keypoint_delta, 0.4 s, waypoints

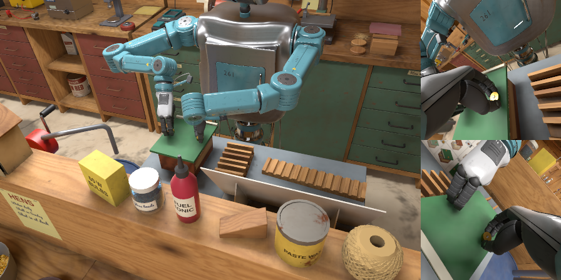R -189 715 922, 1 100 -1, -12 -1 -99, 18, tips 14 30 124, 23 64 125, 6 63 125. L -83 716 875, 0 100 0, 14 0 -99, 18, tips 16 -30 124, 24 -63 125, 6 -63 125. Base. Camera 835, -4 64 77, 100 6 0

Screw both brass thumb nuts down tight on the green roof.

R501500499500500504499500495t500499500i500501500m500501500 L499500500503500495502500504t500502500i500499500m500499500 B500500500
